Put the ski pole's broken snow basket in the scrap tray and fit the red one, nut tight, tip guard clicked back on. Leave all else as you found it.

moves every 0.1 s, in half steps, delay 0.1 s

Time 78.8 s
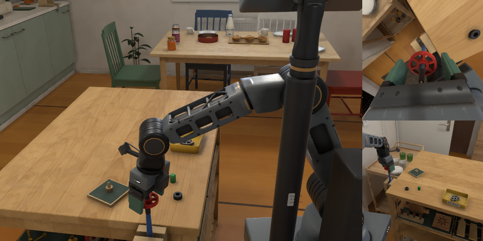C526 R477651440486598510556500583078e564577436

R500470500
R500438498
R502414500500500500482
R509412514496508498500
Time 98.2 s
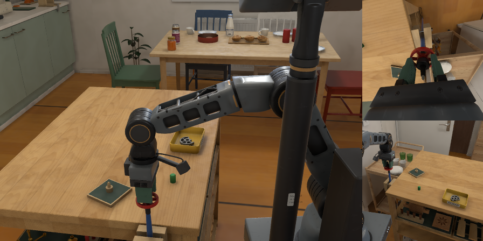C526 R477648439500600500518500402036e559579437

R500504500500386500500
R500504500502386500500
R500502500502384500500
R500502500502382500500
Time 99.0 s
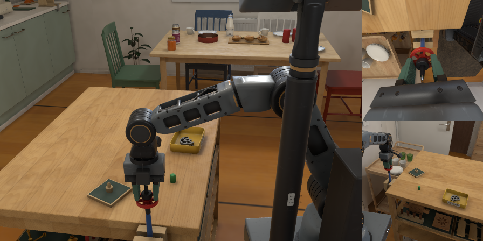C526 R477648439500600500599500516036e559579437

R500504498502384500500
R500502500500388500464
R500502500500406500500
R500502500500432500500
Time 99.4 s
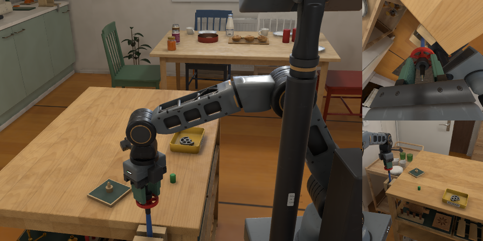C526 R477648439500600500556500583036e559579437

R500504500502462500500
hold
R500502500500498500500
hold
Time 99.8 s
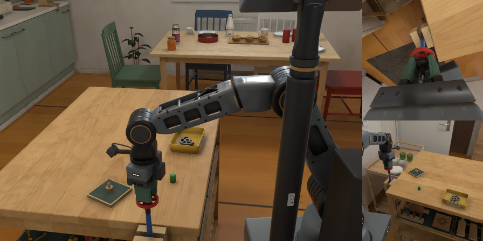C526 R477648439500600500535500594026e559579437

hold
hold
R500502500500546500500
R500502500500594500500
R500502500498616500500
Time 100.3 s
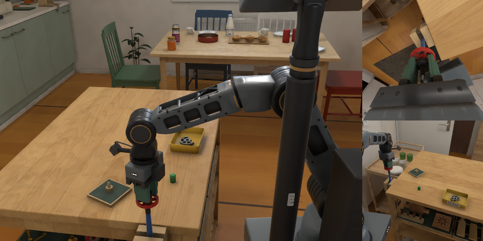C526 R477648439500600501570499571026e559579437

R500502500498616500500
R500502500498616500500
R500502500498616502500
R500502500498618502500
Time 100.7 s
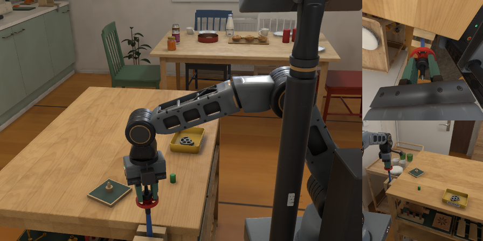C526 R477648439500600500600500506026e559579437

R500502500500616502500
R502502500500616500500
R502502500498616500500
R502502500498616500500
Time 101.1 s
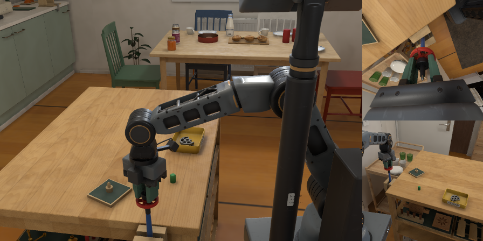C526 R477648439500600500571500430026e559579437

R502502500500616500500
R502502500500616500500
R502502500498616500500
R502502500498616500500
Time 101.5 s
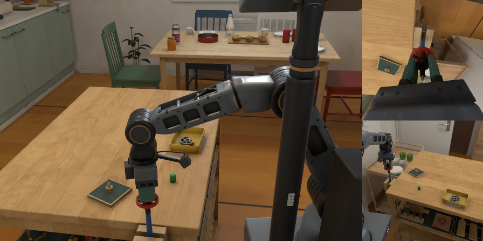C526 R477648439501600500486500401026e559579437

R502502500498616502500
R502502500498616502500
R502502500498616502500
R502502500498616500500
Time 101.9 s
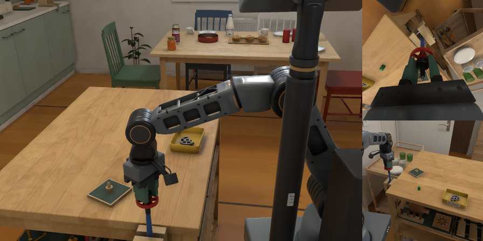C526 R477648439500600500423500436026e559579437

R502502500498616500500
R502502500498618502500
R502502500498616502500
R500502500498616502500
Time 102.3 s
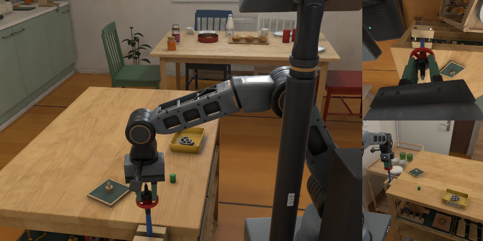C526 R477648439500600500401500514026e559579437

R500502500500616502500
R500502500500616500500
R500502500500612500510
R500502500500594502500
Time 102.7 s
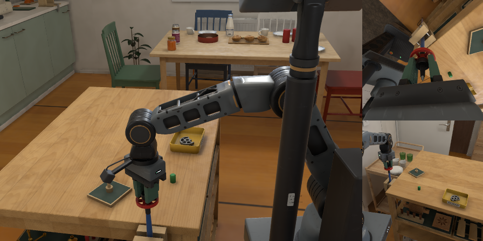C526 R477648439500600500450500587026e559579437

R500502500500568502500
R500502500500538500500
R500502500500514500500
hold
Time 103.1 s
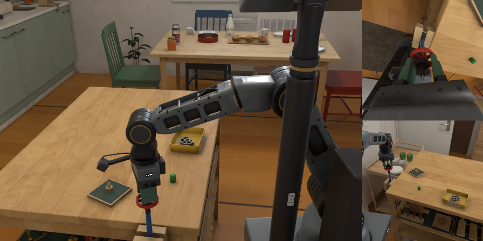C526 R477648439500600500472500596036e559579437

hold
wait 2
R500504500500454500500
R500504500500408500500
R500502500502386500500
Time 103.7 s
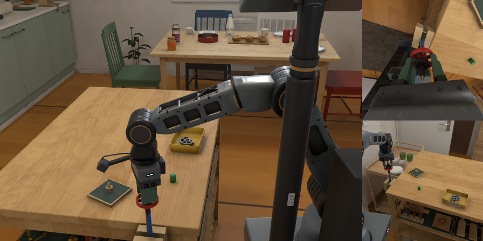C526 R477648439500600500444500583036e559579437

R500502500502382500500
R500502498502384498500
R500502500500384498500
R500502500500384500500
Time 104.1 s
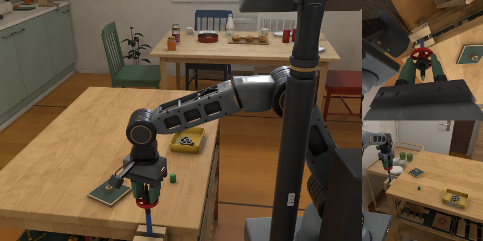C526 R477648439500600500403500524036e559579437

R500502500500384500500
R500502500502384500500
R500504500502384500500
R500504500502382500500
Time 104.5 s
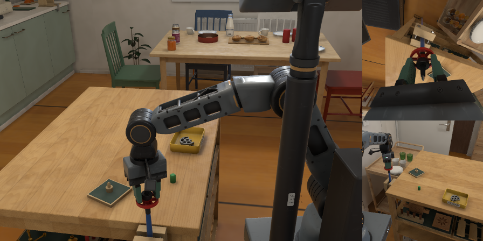C526 R477648439500600500417500444036e559579437

R500502500502384498500
R500502498502384498500
R500502498500384500500
R500502500500384500500
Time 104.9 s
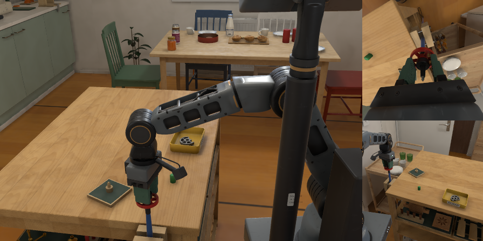C526 R477648439500600500486500401036e559579437

R500502502502384500500
R500504500502384500500
R500502498502384498500
R500502500502384498500
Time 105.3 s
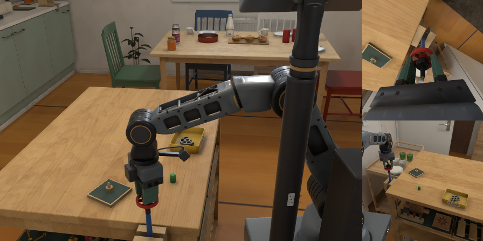C526 R477648439500600500572500430036e559579437

R500502500500384500500
R500502500500384500500
R500502500502384500500
R500504500502384500500
